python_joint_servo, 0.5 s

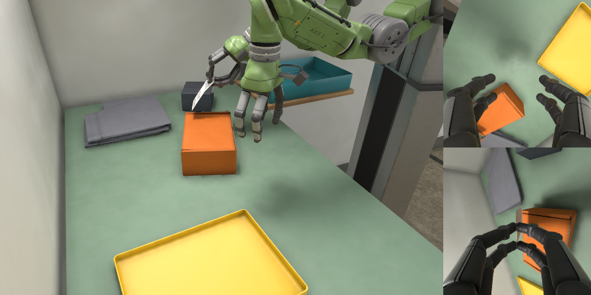R joints -43 -16 41 92 119 101 8, 508 35 197, 69 -3 -72, -72 2 -70, 0, tips 18 -6 145, 18 5 143, -18 5 144, -18 -7 144. L joints 21 -34 87 62 116 153 -31, 412 328 201, 0 0 -100, 57 82 0, 73, tips 18 45 147, 18 -45 147, -18 -44 146, -18 44 146. Torso joints 782. Base. Camera 524 943 540, -4 -84 -54, -100 5 0
right.servo_j([-0.758, -0.272, 0.717, 1.607, 2.070, 1.770, 0.138])
right.gripper.move(0.000)
right.move_thumb(0.018, -0.006, 0.145)
right.move_index(0.018, 0.005, 0.143)
right.move_middle(-0.018, 0.005, 0.144)
right.move_ring(-0.018, -0.007, 0.144)
left.servo_j([0.374, -0.594, 1.524, 1.075, 2.016, 2.670, -0.538])
left.gripper.move(0.073)
left.move_thumb(0.018, 0.045, 0.147)
left.move_index(0.018, -0.045, 0.147)
left.move_middle(-0.018, -0.044, 0.146)
left.move_ring(-0.018, 0.044, 0.146)
torso.move(0.782)
base.move(0.000, 0.000, 0.000)

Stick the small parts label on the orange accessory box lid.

right.servo_j([-0.943, -0.063, 0.623, 1.414, 1.963, 1.682, 0.335])
right.move_thumb(0.018, 0.003, 0.140)
right.move_index(0.018, -0.004, 0.139)
right.move_middle(-0.018, -0.004, 0.140)
right.move_ring(-0.018, 0.004, 0.138)
left.servo_j([0.374, -0.595, 1.525, 1.075, 2.017, 2.670, -0.538])
left.move_thumb(0.018, 0.044, 0.147)
left.move_index(0.018, -0.044, 0.146)
left.move_ring(-0.018, 0.044, 0.147)
